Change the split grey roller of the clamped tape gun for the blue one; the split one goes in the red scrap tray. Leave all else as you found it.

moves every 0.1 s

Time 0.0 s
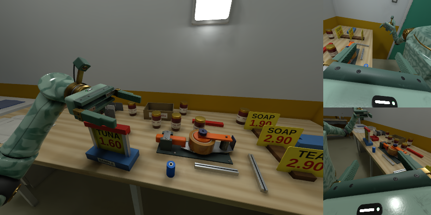C525 R579549265424514564559473576110e612598187 L482530315595516473472506404110e396573291

hold
R500497499 L500497499
R500492498e501492498 L500491498e497489497
R500485498501500500500e500484495 L499484497501500500500e495478493
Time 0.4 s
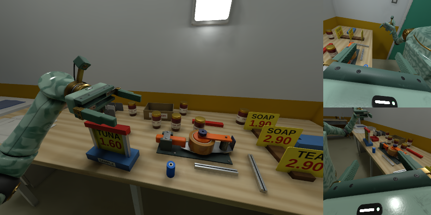C525 R580549265424514564559473576110e612599188 L482530315595516473472506404110e396573291

R499478497e501477495 L499477497e496472492
R499475498e504474497 L500474498e498470494
R500473500e507473498 L500473500e499470495
R500475500e505474497 L499475500e499472495
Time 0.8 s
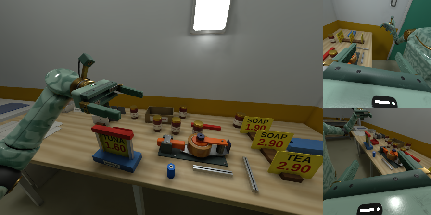C525 R580547270424514563559472576110e615598192 L483528320595516473471507404110e396570294

R500478499e502477496 L499478499e499475494
R500480499e501478496 L500480499e500476494
R500480500e501477496 L500480500e500476494
R500481500e501477495 L500481500e500476494
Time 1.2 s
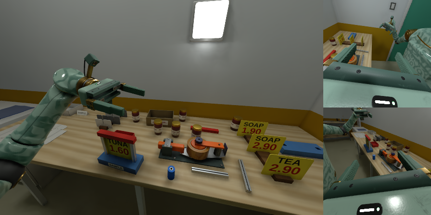C525 R581548275424513563559472576110e617597195 L483529325595516473471507404110e397569297

R500480500e502477496 L500480500e500476495
R500480500e502477496 L500480500e501477495
R500480500e502476496 L500480501e501476495
R500481500e502477496 L500482501e500476495
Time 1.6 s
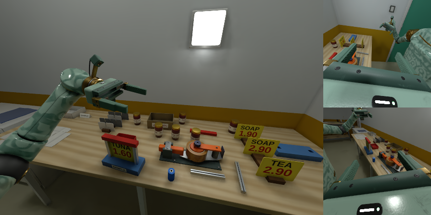C525 R582549280424513563558472576110e619596198 L484529329595516473471507404110e398567299

R501484501e501478495 L500484501e500478495
R501489501499500500500e498481493 L500489501499500500500e500482494
R500495500e499489495 L500496501e499490496
hold
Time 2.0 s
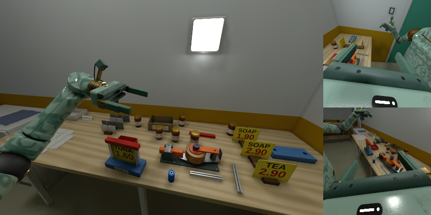C525 R583551283424514563558473577110e619595199 L485532333595516473471506404110e399566300

R500500501
hold
hold
hold
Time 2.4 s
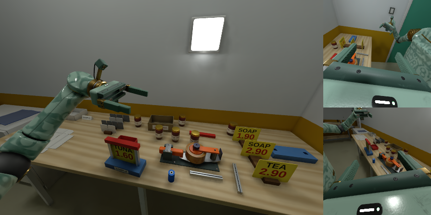C525 R583551283424514563558473577110e619594198 L485532333595516473471506404110e398566299

B502496500
B507490500
B512482499
L503500501 B517475499
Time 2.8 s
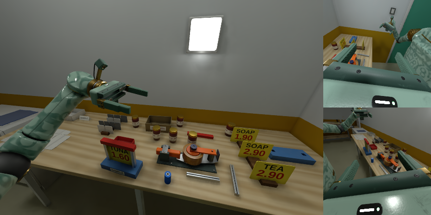C525 R583551283424514563558473576110e618594198 L485532333595516473472507404110e397566299

B521469499
B524464499
B526461499
B526460499
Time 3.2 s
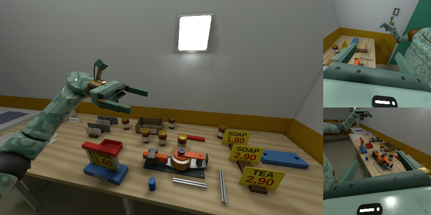C525 R583551283424514563558473576110e617594197 L485532333595516473471506404110e396566298

B526461499
B524464499
B522467499
B519471499
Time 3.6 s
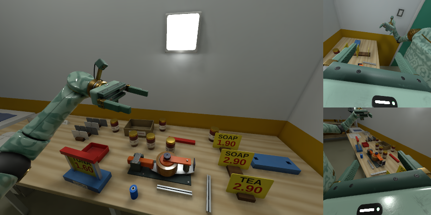C525 R583551283424514563558473577110e617594198 L485532333595516473471506404110e397566298

B515478499
B510486499
B504493500
hold
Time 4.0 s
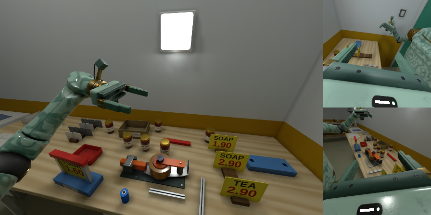C525 R583551283424514563558473577110e619594198 L485532333595516473471506404110e398565299

hold
hold
hold
hold
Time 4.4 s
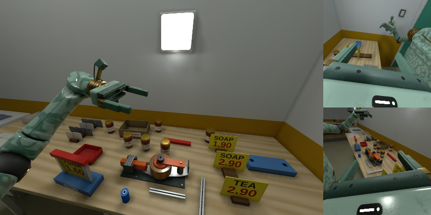C525 R583551283424514563558473577110e619594198 L485532333595516473471506404110e398566299

hold
hold
hold
L506500504502500504460
L512502508503501509460
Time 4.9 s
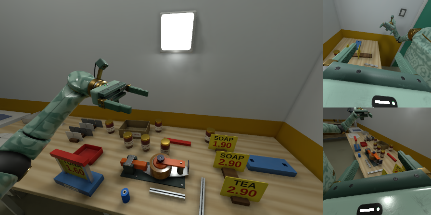C525 R583551283424514563558473577110e619594198 L486532333594519473471507404110e399564300

L517509511504501514460
L518517512506501516500
L515523511507500517500
L512527510506500518460
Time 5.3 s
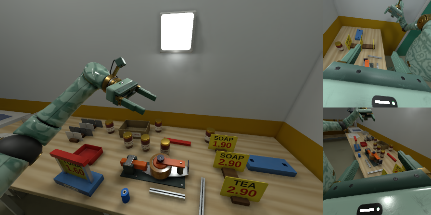C525 R583551283424514563558473576110e619594198 L493539338587541473468507406071e406556306

L509529508506501518484
L508530507506501517500
L506532506506501517500
L504532505507501518500
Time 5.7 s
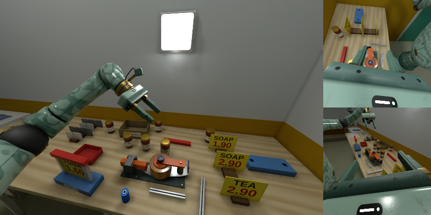C525 R583551283424514563558473576110e619594198 L496553341572565476464507407055e410550308

L503531505507501518500
L502531505506501517500
L502532504506501517500
L501532504506501518500
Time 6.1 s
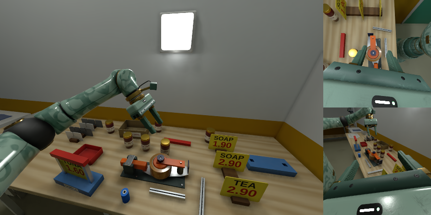C525 R583551283424514563558473576110e619594198 L497567344552584482460505408055e415546310

L500531503506501518500
L499531503506501517500
L498531502507501517500
L498531502507501517500
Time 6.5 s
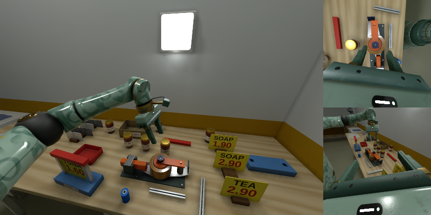C525 R583551283424514563558473577110e619594198 L497581345528596490458503410055e421543312

L498530502506501517500
L498528502506501516500
L498522502505501513500
L498516501503500510500
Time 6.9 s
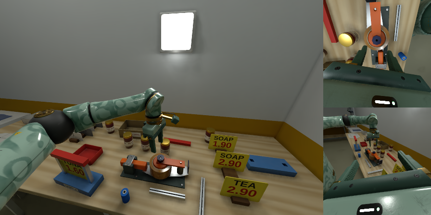C525 R583551283424514563558473577110e619594198 L496593346504600498455501410055e428542314

L499508500502500505500
hold
hold
hold
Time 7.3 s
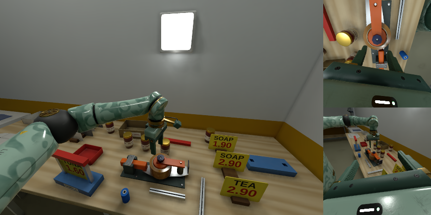C525 R583551283424514563558473577110e619594198 L496595346500600500455500411055e430542314

hold
L504512498500504500493
L508524498500508500500
L509528498500508500500
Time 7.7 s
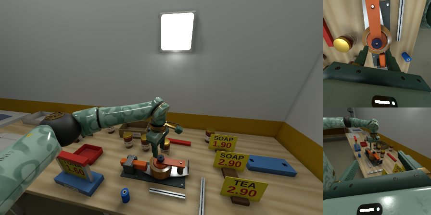C525 R583551283424514563558473577110e619594198 L498602346500600500449500414048e432545314

L506525498500505500500
L503522498500503500500
L501518500e501515499
L500510500
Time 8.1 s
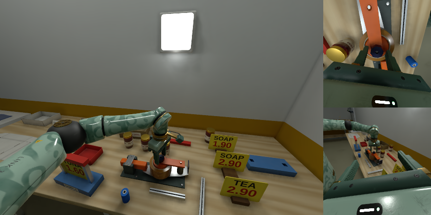C525 R583551283424514563558473577110e619594198 L499611345500600500446500416048e433551314

hold
hold
L499500500
hold
L500500500500500500460
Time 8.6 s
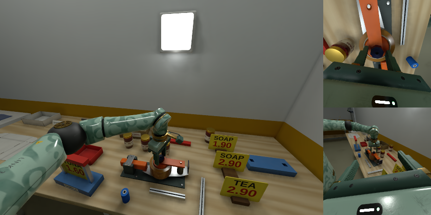C525 R583551283424514563558473577110e619594198 L499612345500600500446500416048e433552314

L500499499500500500460
L500499499500500500460
L500499499500500500490
L499499499500488500490
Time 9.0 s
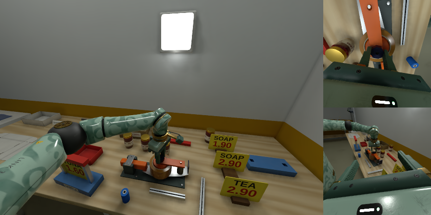C525 R583551283424514563558473577110e619594198 L499612345500600500447500415032e433552314

L499499499500468500490
L499499499500454500500
L499499499499450500500
L499499500499449499500
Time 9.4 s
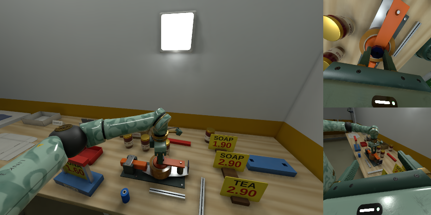C525 R583551283424514563558473577110e619594198 L499612345500600500512501401032e433555314

L499499500499449499500e501512499
L499499500499449499500
L499499500499449499500
L499499501499448499500
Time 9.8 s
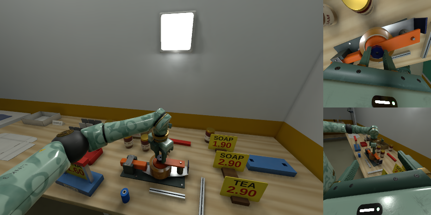C525 R583551283424514563558473577110e619594198 L499611345499600501578501438032e434559313

L499499501499449499500
L499499501499449499500
L499499501499449498500e498501500
L498499501500449498500
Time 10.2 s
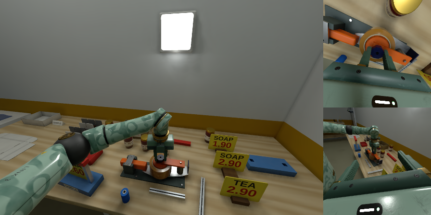C525 R583551283424514563558473577110e619594198 L500611345499600500599501510032e434561313

L498499501500449498500e497500500
L498499501500449498500e497497500
L498499501500449498500
L498499501500449499500e497502499
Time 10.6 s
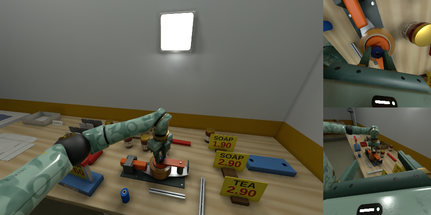C525 R583551283424514563558473577110e619594198 L500612345499600500565501576032e434562313

L498499501500449499500e497499500
L498499501500448499500
L497499501500449499500e496500500
L497499501500460499500
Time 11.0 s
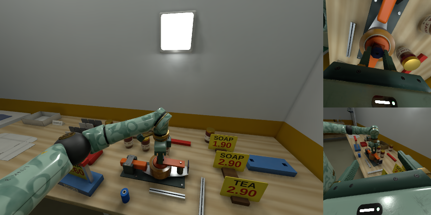C525 R583551283424514563559473577110e619594198 L500611345499600500495500600032e434561313

L497499500500481499500
hold
hold
L497499500500500499518
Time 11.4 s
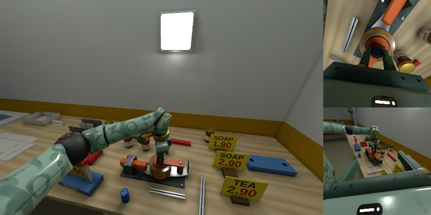C525 R583551283424514563558473577110e619594198 L500611345499600500486500599033e434561313

hold
hold
hold
L501499500501504500500
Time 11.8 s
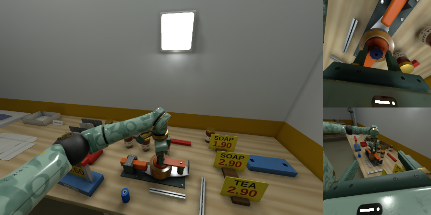C525 R583551283424514563558473577110e619594198 L499611345500600500487500599050e434562313

L501499500501523500500
L500498499500544500500
L500498499500553500500
L500498500500554500500
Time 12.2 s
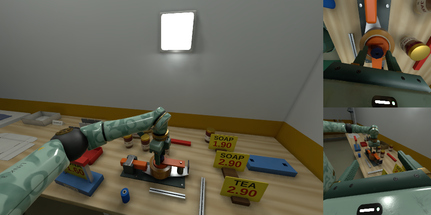C525 R583551283424514563558473577110e619594198 L499611345500600500549500587050e434558313

L500499500501555500500
L500499499501555500500
L500498499500554500500
L500498500500554500500
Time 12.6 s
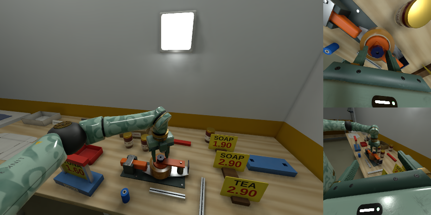C525 R583551283424514563558473577110e619594198 L499610345500600500597500523050e433552314

L500499500501555500500
L499499499501554500500
L499499499500555500500
L500500499500555500500
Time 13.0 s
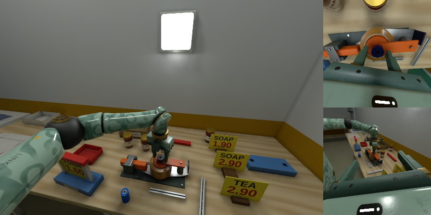C525 R583551283424514563558473577110e619594198 L499610345500600500582500443050e433548314

L501499500501555499500
L500499500500555500500
L499499500500555500500
L500500499501555500500
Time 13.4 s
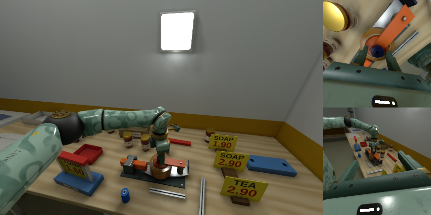C525 R583551283424514563558473577110e619594198 L499610345500600500514500401050e434544314

L500500499501555500500
L500500499500555500500
L500499500500554500500
L500499500500555499500
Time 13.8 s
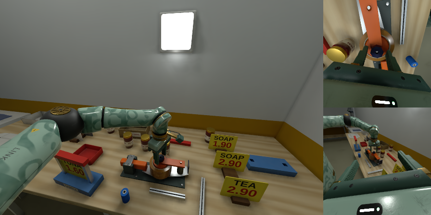C525 R583551283424514563558473577110e619594198 L499610345500600500436500423050e435540314

L500501499500555500500
L500501499501552500500
L500501500501540500500
L500501500500525500500
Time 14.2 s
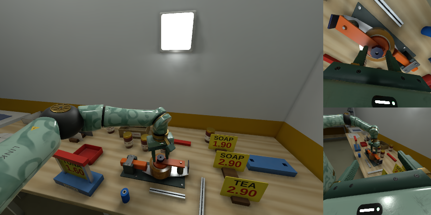C525 R583551283424514563558473577110e619594198 L499611345500600500402500479050e435538314

L499501500500512500500
hold
hold
L500500499500500500460
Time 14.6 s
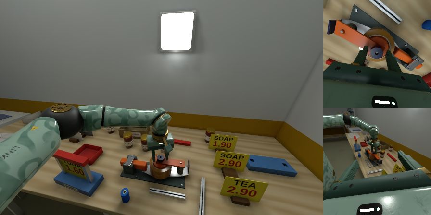C525 R583551283424514563558473577110e619594198 L499611346500600500401500486050e435538314

L500500499500500500460
L500500499500500500460
L499499499500499500490
L499499499500496500490e499504500
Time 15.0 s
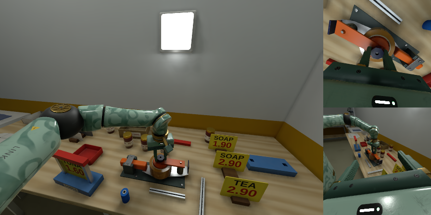C525 R583551283424514563558473577110e619594198 L499611345500600500401500485032e435538314

L499499499499478500490
L499499500499459500500
L499499500499449500500
L499499500499448500500
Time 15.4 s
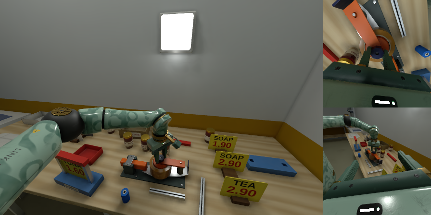C525 R583551283424514563558473577110e619594198 L499611346500600501427501432032e435541314

L499499500499447500500
L499499499498447500500
L499499499498447499500
L499499499498447499500
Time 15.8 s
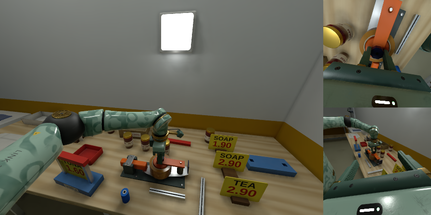C525 R583551283424514563558473577110e619594198 L499611346500600501496501400032e434544314

L499499499498447500500
L498499499498447499500
L498499499498448499500e497511500
L498499499498447499500
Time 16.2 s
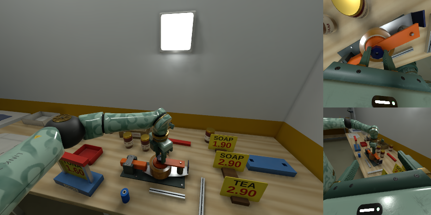C525 R583551283424514563558473577110e619594198 L499611346499600501568501427032e434547314

L499499499498448499500
L499499499498448499500
L499499499498448499500
L498499500499448498500
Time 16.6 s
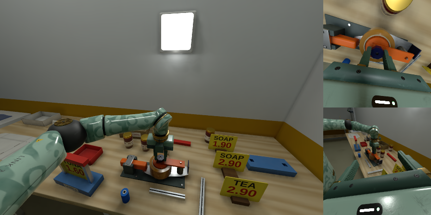C525 R583551283424514563558473577110e619594198 L499611346498600501600502497032e434550314

L498499500499448498500
L499499500499447498500
L499499500499448498500
L499499500500448498500
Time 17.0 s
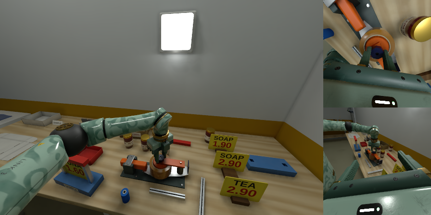C525 R583551283424514563558473577110e619594198 L499611345498600500573501568032e434554314

L499499500500447498500e497515498
L498499500500447498500
L498499501500448498500
L498499501500451499500
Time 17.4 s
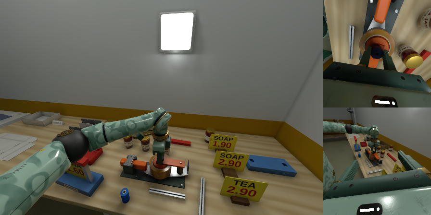C525 R583551283424514563558473577110e619594198 L499611345499600500504500600032e434559313

L499499501500470499500
L499499501501489499500
hold
hold
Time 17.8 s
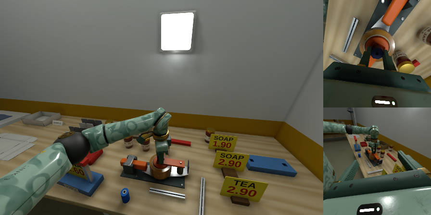C525 R583551283424514563558473577110e619594198 L499611345499600500485500599032e434561313

L498499501501500499518
hold
hold
hold
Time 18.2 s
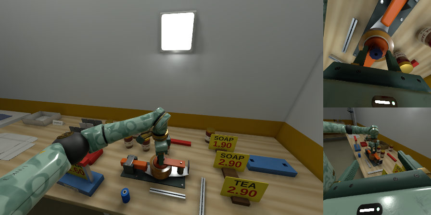C525 R583551283424514563558473577110e619594198 L499611346500600500485500599050e434561313

L501499499500505500500
L500499499500524500500
L500499499500544500500
L500498500500553500500
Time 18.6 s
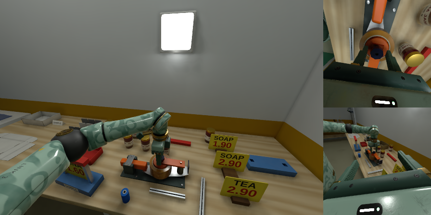C525 R583551283424514563558473577110e619594198 L499611345500600500530500595050e434558313

L500498500501555500500
L500498500501554500500
L500498499500555500500
L500498499500555500500
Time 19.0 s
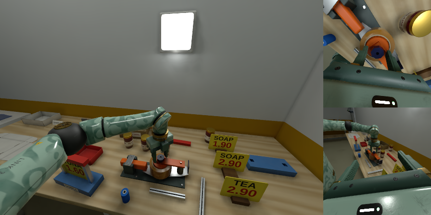C525 R583551283424514563558473577110e619594198 L499610345500600500590500543050e433553314

L500498500501554500500
L500498500501555500500
L500499499500555500500e500494500
L500500499500555500500
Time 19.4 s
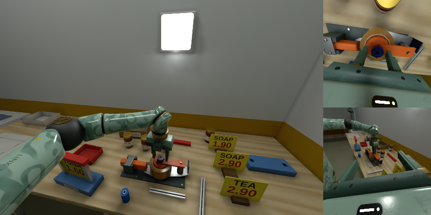C525 R583551283424514563558473577110e619594198 L499610345500600500593500462050e433549314

L500500499500555500500
L500499499500556499500
L500499500501555499500
L500500500501555500500
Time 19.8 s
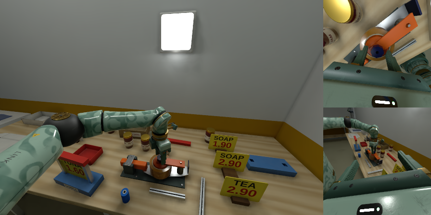C525 R583551283424514563558473577110e619594198 L499610346500600500534500406050e434545314

L500499499501554500500
L500499499500554500500
L500499500500555500500
L500500500500556500500
